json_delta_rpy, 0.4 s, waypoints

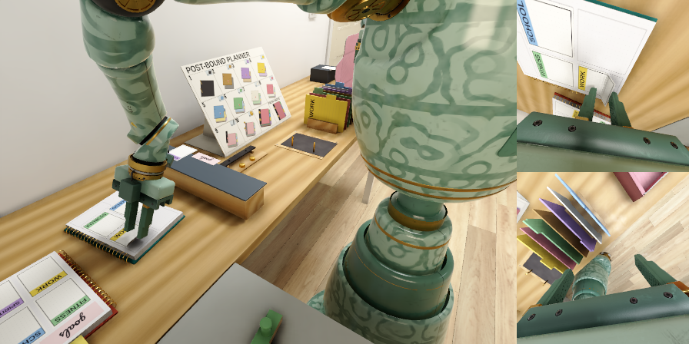R 465 -232 998, 0 0 -100, 0 -100 0, 110. L 166 625 825, -11 36 -93, -78 -61 -15, 24. Base. Camera -336 580 1232, 77 -35 -53, -42 -91 -1

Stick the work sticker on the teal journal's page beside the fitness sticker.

{"right": {"position": {"x": 0.3, "y": -0.1, "z": -0.2}}, "left": {"position": {"x": -1.7, "y": -0.8, "z": -2.8}, "rotation": {"roll": -1.5, "pitch": 2.0, "yaw": 0.0}}, "base": {"forward": 0.2, "left": 0.2, "turn_left": 0.0}}
